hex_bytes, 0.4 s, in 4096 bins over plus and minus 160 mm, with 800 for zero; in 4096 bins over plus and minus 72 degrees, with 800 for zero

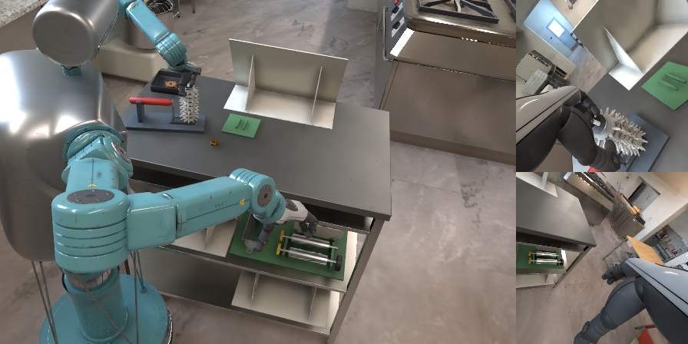R 117 707 601, 0 100 0, 88 0 47, 96, tips 15 -12 123, 21 106 124, 4 106 125. L -170 761 1268, -3 100 1, -24 0 -97, 34, tips 15 -13 110, 15 -81 111, 6 -43 72. Base. Camera 904, 6 66 75, 100 -9 0

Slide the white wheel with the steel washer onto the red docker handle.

8008008008008008000008008008008008008008008008007F980177E800800800A4C8037EE7F88008008008007FD813800800800
